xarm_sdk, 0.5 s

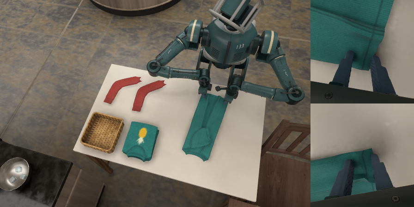R 287 -75 18, 1 11 -99, -100 10 0, 29. L 301 65 17, -1 -10 -100, -100 10 0, 29. Base. Camera 1095 -58 1407, -42 -20 -88, -28 96 -8
right.set_servo_cartesian([287.2, -74.9, 17.5, -179.8, 6.1, -95.5])
right.set_gripper_position(227)
left.set_servo_cartesian([301.5, 65.3, 17.0, -179.8, -5.6, -95.6])
left.set_gripper_position(223)
base.move(0.0, 0.0, 0.0)

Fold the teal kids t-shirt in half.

right.set_servo_cartesian([297.6, -75.6, 16.6, -180.0, 6.0, -95.5])
right.set_gripper_position(121)
left.set_servo_cartesian([310.6, 64.2, 15.0, -179.8, -5.6, -95.6])
left.set_gripper_position(120)
base.move(-0.1, 0.0, 0.0)
